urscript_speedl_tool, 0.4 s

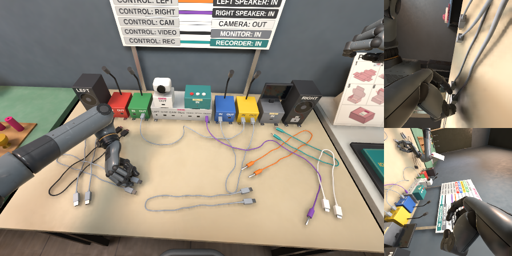R 395 207 402, 2 69 72, -93 -26 27, 9, tips 17 28 108, 25 64 109, 6 44 75, -13 40 67. L -206 578 256, 70 67 -25, 9 26 96, 11, tips 17 -27 124, 25 -65 124, 6 -44 75, -13 -40 66. Base. Head 0 50. Camera 599, 0 77 64, 100 0 0

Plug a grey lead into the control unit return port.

speedl(in_tool([0.000, 0.000, 0.000, 0.00, 0.00, 0.00]), a=5) # right
rq_move(231) # right
set_thumb([0.000, 0.000, 0.000]) # right
set_index([0.000, 0.000, 0.000]) # right
set_middle([0.000, 0.000, 0.000]) # right
set_ring([0.000, 0.000, 0.000]) # right
speedl(in_tool([0.011, 0.006, 0.011, 0.00, 0.00, 0.00]), a=5) # left
rq_move(225) # left
set_thumb([0.000, 0.000, 0.000]) # left
set_index([0.000, -0.002, 0.003]) # left
set_middle([0.000, 0.000, 0.000]) # left
set_ring([0.000, 0.000, 0.000]) # left
set_base([0.000, 0.000, 0.000])
set_head([0.00, 0.00])
